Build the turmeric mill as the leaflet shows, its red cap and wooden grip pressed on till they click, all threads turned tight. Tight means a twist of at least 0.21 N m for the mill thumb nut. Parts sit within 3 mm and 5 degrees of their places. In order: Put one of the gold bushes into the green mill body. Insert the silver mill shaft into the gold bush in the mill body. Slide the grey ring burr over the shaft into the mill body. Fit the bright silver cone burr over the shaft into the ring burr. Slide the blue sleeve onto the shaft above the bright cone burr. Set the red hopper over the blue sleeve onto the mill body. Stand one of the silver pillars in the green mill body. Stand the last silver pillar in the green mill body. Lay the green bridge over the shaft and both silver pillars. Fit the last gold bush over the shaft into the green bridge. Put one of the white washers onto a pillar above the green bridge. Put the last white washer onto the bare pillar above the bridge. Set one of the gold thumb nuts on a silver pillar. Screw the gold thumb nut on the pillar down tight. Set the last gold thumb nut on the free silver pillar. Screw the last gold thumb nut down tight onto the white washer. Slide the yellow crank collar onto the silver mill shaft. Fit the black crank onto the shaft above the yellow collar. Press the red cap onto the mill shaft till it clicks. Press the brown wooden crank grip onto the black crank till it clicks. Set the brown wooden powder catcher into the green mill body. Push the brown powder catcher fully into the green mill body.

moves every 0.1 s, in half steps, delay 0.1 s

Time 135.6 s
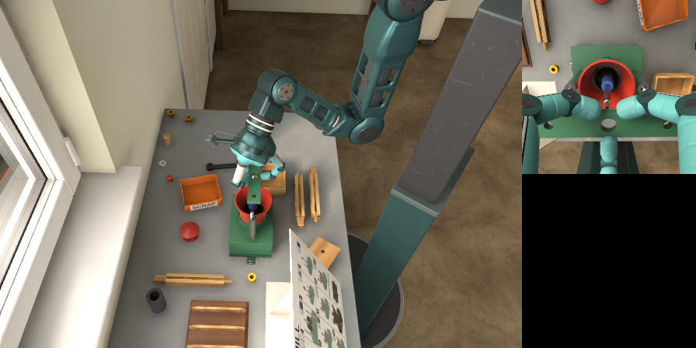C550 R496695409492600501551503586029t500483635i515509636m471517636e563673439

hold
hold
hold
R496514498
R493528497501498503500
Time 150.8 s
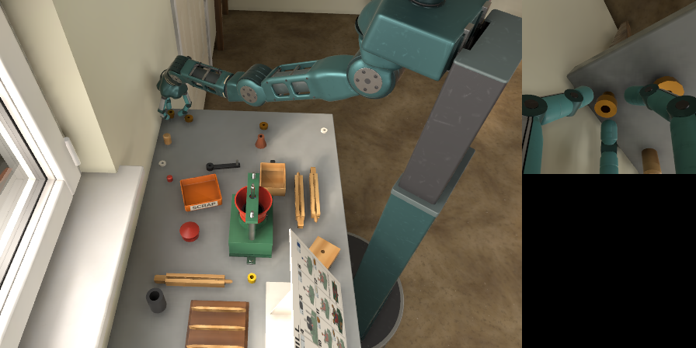C550 R426748523486599500550507414038t500473652i523514653m476514652e499677476

hold
hold
Rt500502500i497499500m502499500
Rt500505500i496497500m504498500
hold
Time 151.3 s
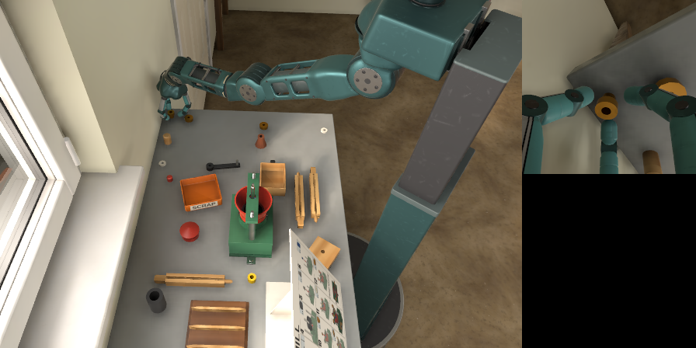C550 R426748523486599500550507414034t500475652i522512653m478513652e499677476

Rt500505500i495497500m504498500
Rt500505500i495497500m504498500
Rt500505500i495497500m504498500
Rt500505500i495497500m504498500
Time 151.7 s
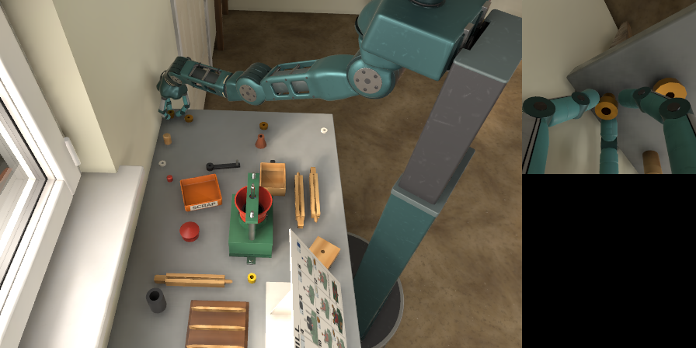C550 R426748523486599500550507414023t500481653i516509653m482510653e499677476

Rt500499500i495497500m499500500
Rt500502499i498499499m502499499
Rt500506498i495497497m507496497
Rt500508497i493496496m510494496
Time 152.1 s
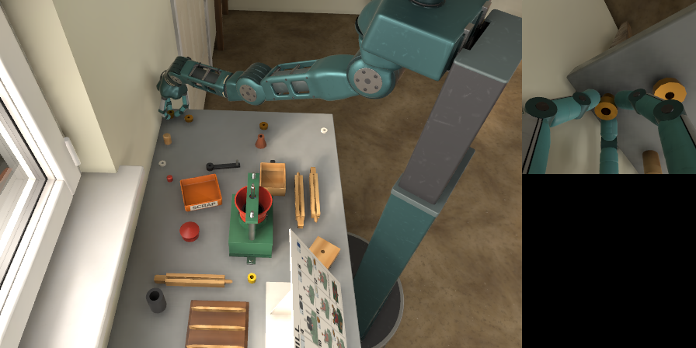C550 R426748523486599500550507414020t500481653i514508653m482510653e499677476

hold
R500496500m508495496
R504482500m508495496
R506466501m508495496
